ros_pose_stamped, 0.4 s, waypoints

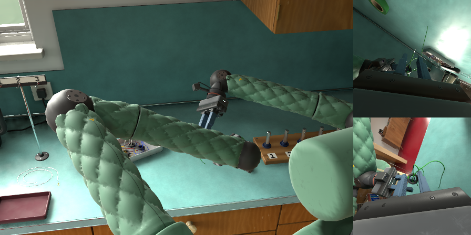R 740 14 161, -68 56 -47, 72 41 -56, 28. L 696 -4 121, 88 13 -46, -29 91 -31, 26. Camera -200 372 889, 80 -22 -56, -28 -96 -2
right_pose: {position: {x: 0.7396, y: 0.0139, z: 0.1610}, orientation: {x: -0.544, y: -0.662, z: -0.002, w: 0.516}}
right_gripper: {position: 0.0278}
left_pose: {position: {x: 0.6955, y: -0.0041, z: 0.1206}, orientation: {x: -0.210, y: 0.827, z: -0.054, w: 0.518}}
left_gripper: {position: 0.0260}

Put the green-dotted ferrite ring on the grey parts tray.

right_pose: {position: {x: 0.7394, y: 0.0143, z: 0.1609}, orientation: {x: -0.545, y: -0.661, z: -0.001, w: 0.516}}
right_gripper: {position: 0.0002}
left_pose: {position: {x: 0.7187, y: 0.0001, z: 0.1066}, orientation: {x: -0.201, y: 0.822, z: -0.046, w: 0.530}}
